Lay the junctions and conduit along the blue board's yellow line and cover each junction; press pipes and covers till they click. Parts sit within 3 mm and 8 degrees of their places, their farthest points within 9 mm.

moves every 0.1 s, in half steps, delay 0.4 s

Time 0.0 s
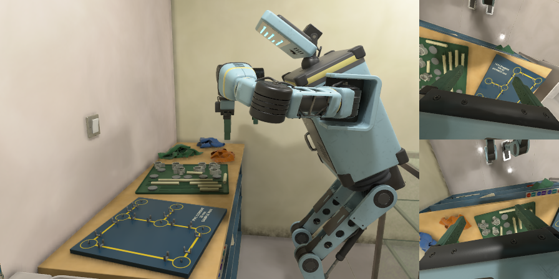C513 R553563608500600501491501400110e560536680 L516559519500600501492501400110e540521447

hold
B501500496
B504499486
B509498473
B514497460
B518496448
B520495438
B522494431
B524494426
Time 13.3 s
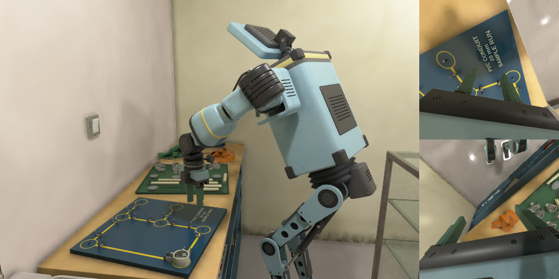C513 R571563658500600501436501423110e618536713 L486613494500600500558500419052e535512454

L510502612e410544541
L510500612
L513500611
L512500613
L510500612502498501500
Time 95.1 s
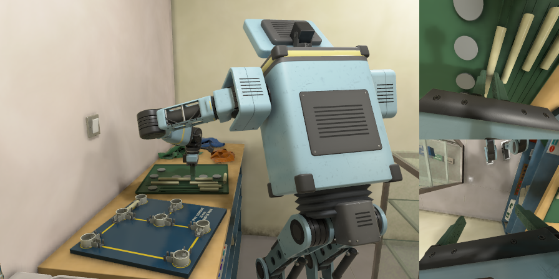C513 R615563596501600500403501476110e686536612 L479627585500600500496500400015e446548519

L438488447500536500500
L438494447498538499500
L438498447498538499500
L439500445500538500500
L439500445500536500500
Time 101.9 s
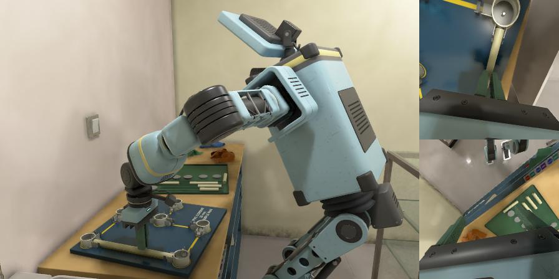C513 R555563595500600501442501418110e597536653 L452620439500600500469500405008e502522399

L501538498
L501534498
L501520498
L501506498
L500500500
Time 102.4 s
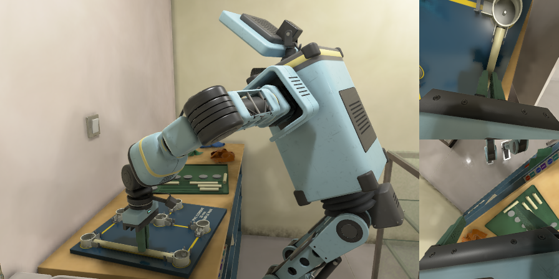C513 R555563595500600501442500418110e598536653 L452622439499600500470499405007e501523399

L500498500
hold
L500498500
hold
hold
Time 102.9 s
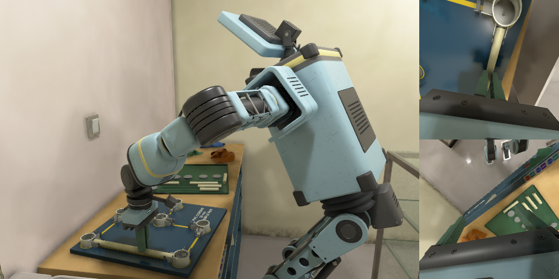C513 R555563595500600501442501418110e597536653 L452622439500600500469500405008e501523399

L500500500500500500515
hold
hold
hold
L500498500
L500490500
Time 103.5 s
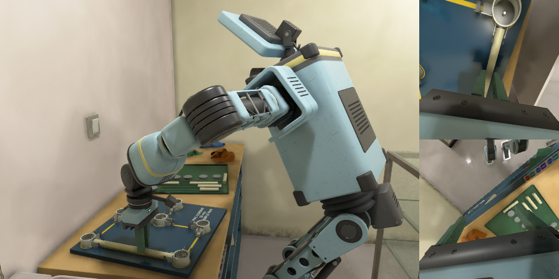C513 R555563595500600501442501418110e597536653 L452621439500600500469500405016e501522399

L500480500
L500472500
L502468505
L508472534500498500500
L519480568500496500500
L525490594500496500500
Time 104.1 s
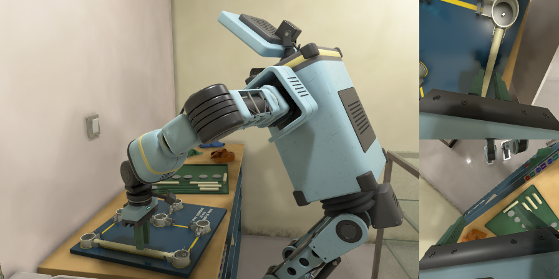C513 R555563595500600501442501418110e597536653 L452618439500600500469500405023e502522398

L528498605500496500500
L529502611500494500500
L529500611500494500500
L529500611500494500500
L529500611500492500500e443550555
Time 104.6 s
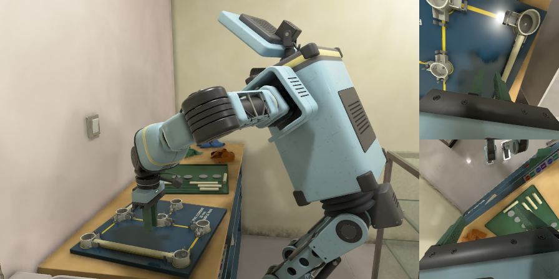C513 R555563595500600501442501418110e597536653 L456613454500600500472500404023e500522400

L531502612500492500500e440546565
L529500611500494500500e441548575
L529500611500494500500e446550582
L529500611502492501500e451548590
L530502609502492501500e457544595
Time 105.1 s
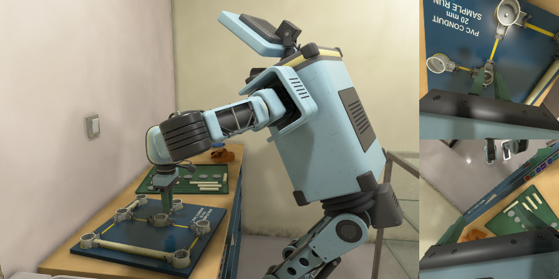C513 R555563595500600501442501418110e597536653 L464613481500600499477499403023e487535411

L530502609501492498500e463542601
L531500612501492498500e469536607
L531500612500494500500
L529500611502494501500
L530500609502494501500
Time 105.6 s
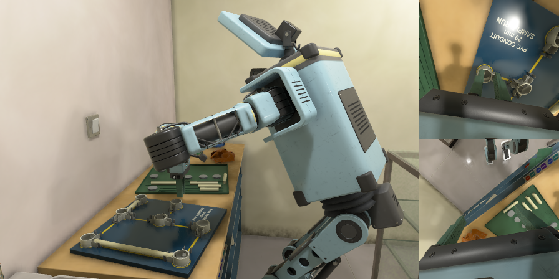C513 R555563595500600501442501418110e597536653 L472613511500600500483500401023e473548434

L530500609500494500500
L530502609500494500500
L530504609502494501500
L529510606502494501500
L526520593
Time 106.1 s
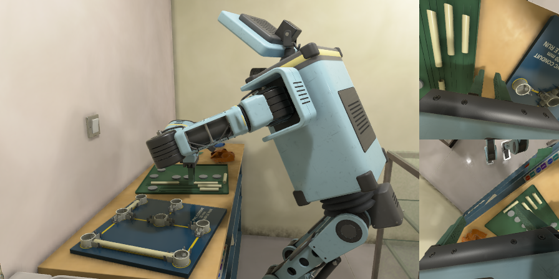C513 R555563595500600501442501418110e597536653 L481613543500600500490500400023e467557464

L520530574502496501500
L512532544
L504528518
L500516504
hold
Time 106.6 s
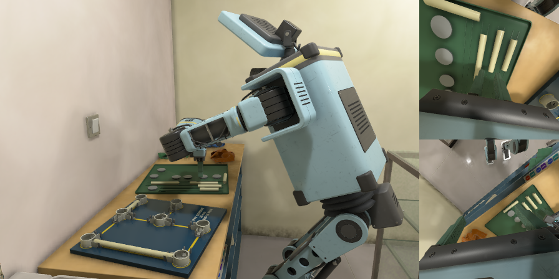C513 R555563595500600501442501418110e598536653 L489616570500600500495500400023e472560493

hold
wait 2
L505504503
L510506506
L509508505
L505510503
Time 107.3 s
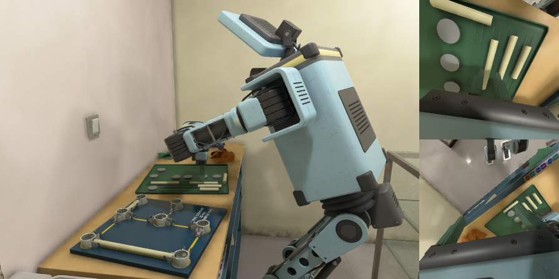C513 R555563595500600501442501418110e598536653 L490621575500600500496500400023e475563498

L502520501
L500528500
L500526500
L500518500
L500508500
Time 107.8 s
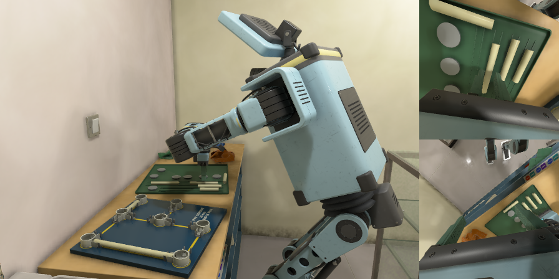C513 R555563595500600501442501418110e598536653 L492623576500600500496500400023e476564499

L500502500500502500500
hold
L500500500500500500484
hold
hold
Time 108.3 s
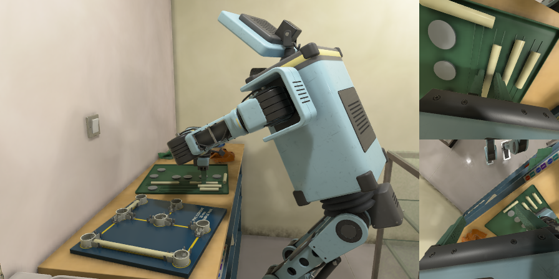C513 R555563595500600501442501418110e598536653 L492628576500600500496500400023e477566500

hold
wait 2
L500482500
L499460497500498500500
L497442477500492500500
L493440452498482499500
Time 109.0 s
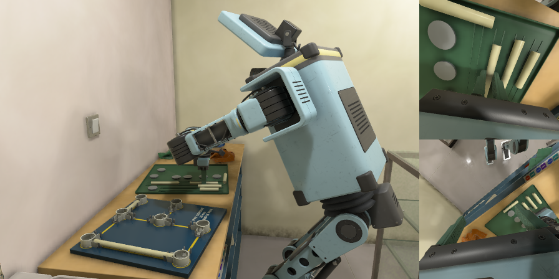C513 R555563595500600501442501418110e598536653 L492628576500600500496500400015e477566500

L489454422498476499500
L486476400500472500500
L484492390500470500500
L485498388498468499500
L488500387498466499500
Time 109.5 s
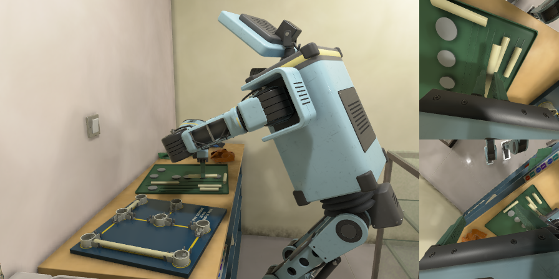C513 R555563595500600501442501418110e598536653 L491616569500600500505500400015e474562495

L488500387500466500500
L488502387500466500500
L489500390498464499500
L490500391498462499500
L491500389497464501500
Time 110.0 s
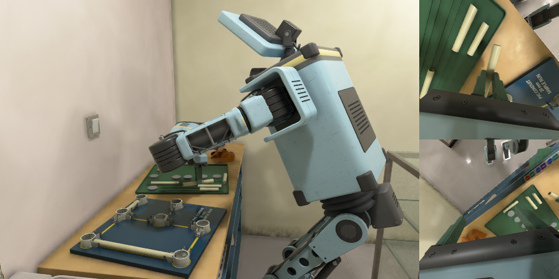C513 R555563595500600501442501418110e598536653 L487614539500600501534501406015e469561467

L492500388499464502500
L495500387500464500500
L497500388500464500500
L499500389500466500500
L501500388500466500500
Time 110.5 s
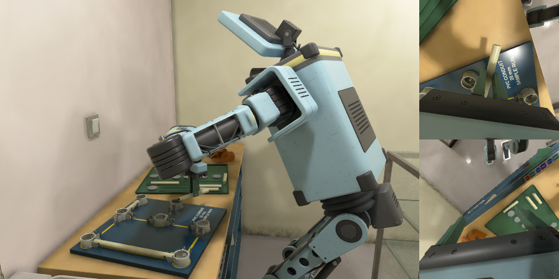C513 R555563595500600501442501418110e598536653 L484614509500600500563500422015e474554435

L504500387498468499500
L504500387498470499500
L507500391500472500500e575414453
L508504401500476500500
L510508418500480500500
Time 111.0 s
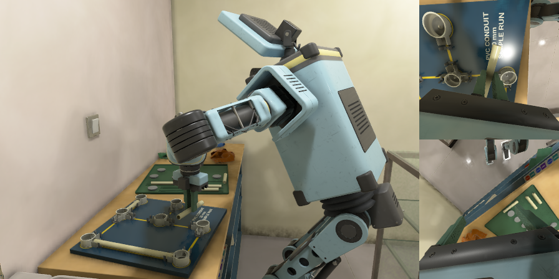C513 R555563595500600501442501418110e598536653 L483614482500600500583500444015e489535408

L506512444498486499500
L502514471498492499500
L500510488
hold
hold
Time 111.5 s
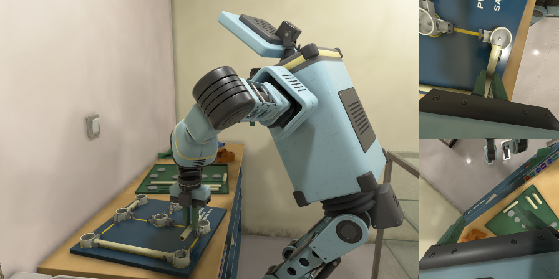C513 R555563595500600501442501418110e597536653 L485615453500600500595500468015e507514397

hold
L504502500
L506506501
L506508501
L503508502
L502514501
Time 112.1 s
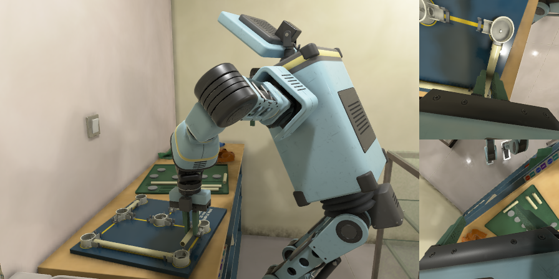C513 R555563595500600501442501418110e597536653 L485617451501600499595499470015e508512397

L501522498
L501526498
L500524500502500501500
L498516499
L500508500500500500510
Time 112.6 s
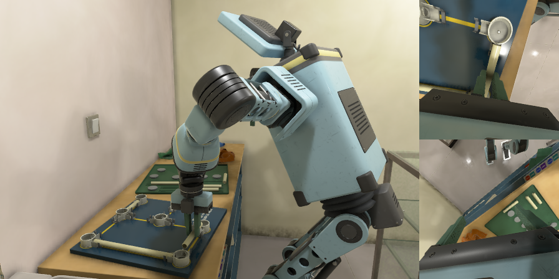C513 R555563595500600501442501418110e597536653 L486619451501600500595499469015e507514397

L500504500500500500508
hold
hold
L500498500
L500484500
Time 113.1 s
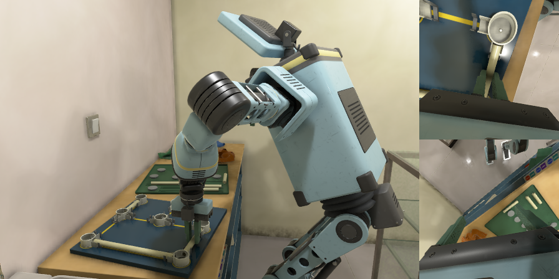C513 R555563595500600501442501418110e597536653 L486624451500600500595500469015e505516398

L500472500
L500478500
hold
L500500500
L500500500500500500486
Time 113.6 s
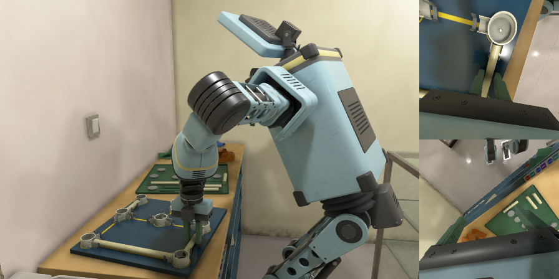C513 R555563595500600501442501418110e597536653 L486623451500600500595500469023e505516398

hold
hold
hold
L500502500
L500512500
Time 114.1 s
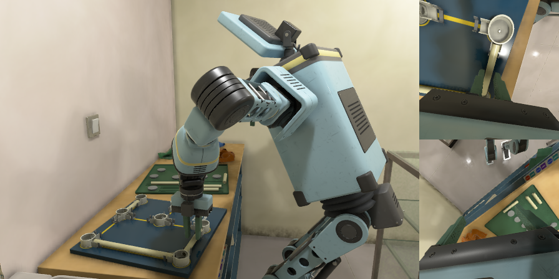C513 R555563595500600501442501418110e597536653 L486621451500600500595500469015e506514397

L500524500
L500528500
L500534500
L500536500
L501534498499500497500
L500520500
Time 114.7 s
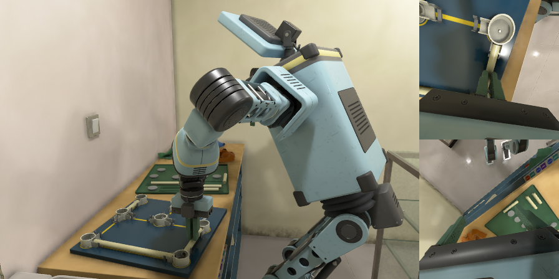C513 R555563595500600501442501418110e597536653 L486622451500600500595500469007e506515397

L500506500
L500502500
L500498500
hold
hold
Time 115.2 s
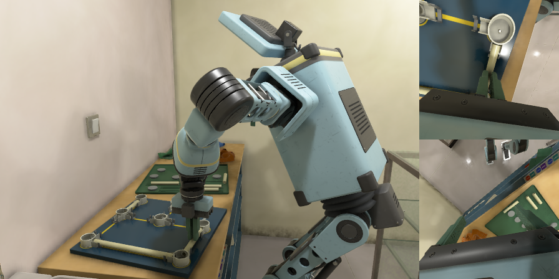C513 R555563595500600500442500418110e597536653 L486622451499600500595501469007e506515398

hold
L500500500500500500515
hold
hold
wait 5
L500496500
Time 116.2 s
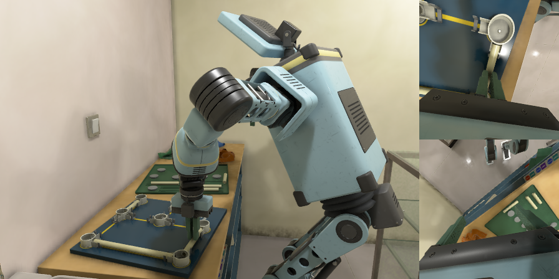C513 R555563595500600501442501418110e597536653 L486622451500600500595500469007e506514397

L500486500
L500476500
L500468500
L495468520500506500500
L487474552500518500500
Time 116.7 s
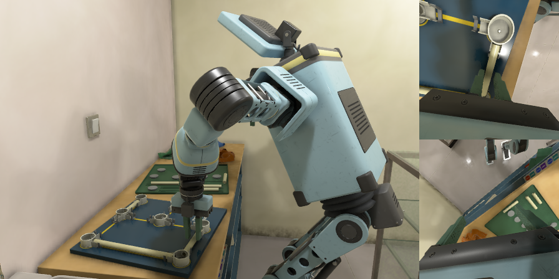C513 R555563595500600501442501418110e597536653 L486621451500600500595500469022e506514397

L480484583500528500500
L480494604500532500500
L484500613500534500500
L488502615500534500500
L494500616500534500500e426596573
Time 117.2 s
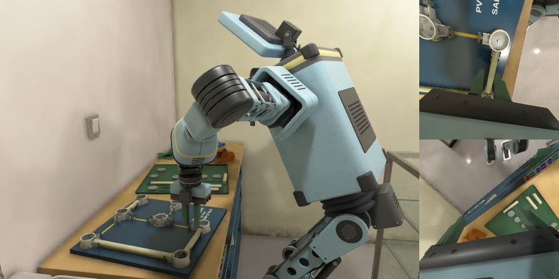C513 R555563595500600501442501418110e597536653 L484613458500600500592500461022e506513397

L498500616500536500500e430586587
L503500617500536500500
L511502614500536500500
L515500616500536500500
L518502614500534500500
